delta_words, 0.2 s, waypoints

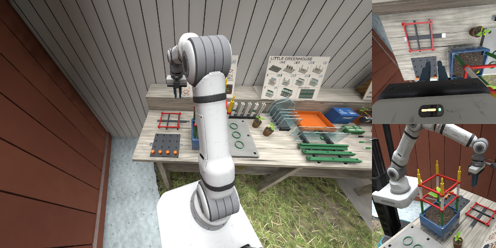R -49 450 640, 0 100 -1, 100 0 -3, 17. Base. Head -18 48. Camera 735, 0 74 67, 100 0 0

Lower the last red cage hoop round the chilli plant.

R left 4 down 101 away 7 ccw 1 B500500500 E505501
